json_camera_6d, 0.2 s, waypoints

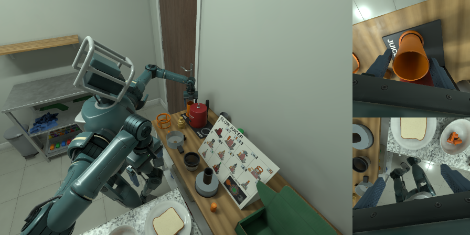R -97 185 614, 4 76 64, -61 53 -59, 110. L 114 -100 1396, 3 77 64, 100 1 -6, 72. Base. Camera 939, -4 -76 -65
{"right": {"position": [-0.097, 0.185, 0.614], "rotation": [0.795, 0.366, -0.485, -0.606, 0.530, -0.593], "gripper": 0.110}, "left": {"position": [0.114, -0.100, 1.396], "rotation": [0.051, -0.644, 0.763, 0.998, 0.006, -0.061], "gripper": 0.072}, "base": [0.000, 0.000, 0.000]}

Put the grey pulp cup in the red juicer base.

{"right": {"position": [-0.097, 0.185, 0.614], "rotation": [0.795, 0.366, -0.485, -0.606, 0.530, -0.593], "gripper": 0.110}, "left": {"position": [0.115, -0.100, 1.396], "rotation": [0.051, -0.643, 0.764, 0.998, 0.006, -0.061], "gripper": 0.072}, "base": [0.000, 0.000, 0.000]}
